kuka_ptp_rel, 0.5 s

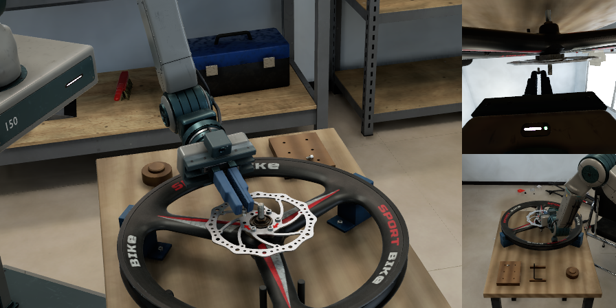R joints -4 54 -11 108 -138 56 -6, 693 -186 125, 73 -64 -26, 66 75 -1, 7. Torso joints 556. Camera 1099 -1018 745, -39 77 -50, 90 42 -5

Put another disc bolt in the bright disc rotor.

PTP_REL {A1 -0.02, A2 0.52, A3 0.21, A4 -0.46, A5 0.61, A6 0.41, A7 0.42}
GRIP(0.0)
